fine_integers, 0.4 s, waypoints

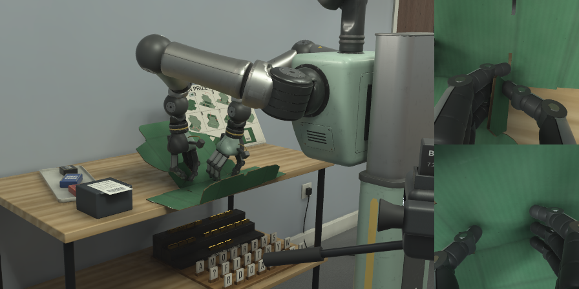R 513 -4 784, 24 3 -97, 13 99 6, 61, tips 0 -41 145, 23 36 146, 0 38 147, -23 38 147. L 533 156 806, -6 -10 -99, -6 99 -10, 0, tips 0 2 140, 23 -4 146, 0 -11 148, -23 -8 147. Base. Camera -769 1263 1302, 70 -68 -22, -69 -72 1
51330,-407,78353,1980,28971,720,6077,0,-4079,14495,2303,3622,14608,0,3768,14654,-2303,3761,14652,53286,15589,80634,824,-30774,1497,0,0,214,14030,2303,-437,14555,0,-1114,14788,-2303,-779,14738,0,0,0

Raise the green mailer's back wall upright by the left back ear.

51403,-916,76552,1868,28940,667,5827,0,-3782,14595,2303,2174,14558,0,3809,14615,-2303,3779,14663,53708,15861,80099,693,-30428,1435,0,0,-854,13538,2303,78,14350,0,529,14091,-2303,662,14041,1,4,-1
